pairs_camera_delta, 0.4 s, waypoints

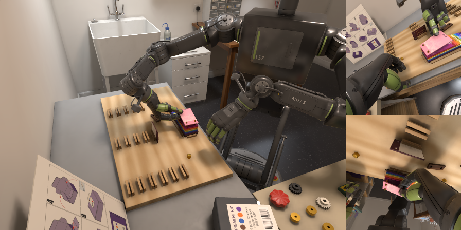R 25 -7 900, 98 10 15, -18 68 71, 0, tips 15 41 124, 24 54 125, 7 54 126, -10 43 56, -22 42 51. L 160 67 809, -6 72 69, 91 -24 33, 35, tips 15 -22 125, 21 -71 125, 4 -72 126, -12 -73 122, -27 -75 109. Base. Camera 618, 0 -81 -59

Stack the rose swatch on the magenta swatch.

R: position x=+0 y=-1 z=-2 rotation rx=+3.3 ry=-1.3 rz=+1.4 thumb thumb_x=+1 thumb_y=+15 thumb_z=-5 index index_x=-2 index_y=-6 index_z=-3 middle middle_x=-1 middle_y=-7 middle_z=-4 ring ring_x=+0 ring_y=-1 ring_z=+0 little little_x=+0 little_y=+0 little_z=+0 | L: position x=+0 y=+0 z=+0 rotation rx=+0.0 ry=-0.3 rz=+0.1 grip=+1 thumb thumb_x=+0 thumb_y=+0 thumb_z=+0 index index_x=+0 index_y=+0 index_z=+0 middle middle_x=+0 middle_y=+0 middle_z=-1 ring ring_x=+0 ring_y=+0 ring_z=+0 little little_x=+0 little_y=+0 little_z=+0 | base forward=+0 left=+0 turn_left=+0.0
